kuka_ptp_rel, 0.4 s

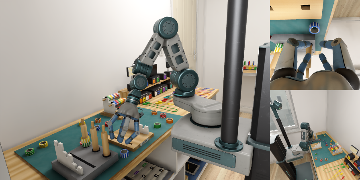R joints 26 -76 12 143 -22 -4 -81, 346 280 885, 1 59 -81, -70 58 42, 48, tips 0 -33 157, 33 0 157, 0 34 157, -33 0 157. Torso joints 577. Base. Camera -181 799 1294, 61 -75 -26, -78 -62 -7

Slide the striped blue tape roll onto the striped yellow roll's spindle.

PTP_REL {A1 -0.16, A2 0.26, A3 1.98, A4 0.00, A5 -0.12, A6 -1.76, A7 -0.82}
GRIP(61.4)
SET_thumb({thumb_x 0.0, thumb_y -12.7, thumb_z 0.0})
SET_index({index_x 12.2, index_y 0.0, index_z 0.0})
SET_middle({middle_x 0.0, middle_y 10.9, middle_z 0.0})
SET_ring({ring_x -11.9, ring_y 0.0, ring_z 0.0})
